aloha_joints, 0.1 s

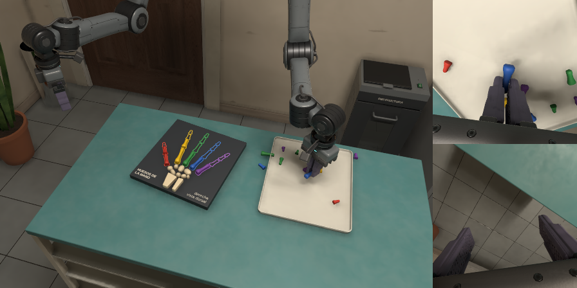R joints 29 3 0 79 9 -108 22, 583 -276 187, 0 1 -100, 52 85 0, 94. L joints 1 9 24 91 54 -99 79, 347 507 63, -1 0 -100, -38 -92 0, 9. Torso joints 573. Base. Camera 1099 608 892, -60 -36 -72, -51 86 0
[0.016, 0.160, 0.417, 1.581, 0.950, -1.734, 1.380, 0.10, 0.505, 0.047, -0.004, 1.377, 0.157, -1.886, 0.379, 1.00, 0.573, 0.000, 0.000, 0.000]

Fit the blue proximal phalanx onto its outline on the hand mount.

[-0.032, 0.176, 0.282, 1.667, 1.008, -1.784, 1.505, 0.00, 0.505, 0.048, -0.004, 1.377, 0.156, -1.886, 0.379, 1.00, 0.573, 0.000, 0.000, 0.000]
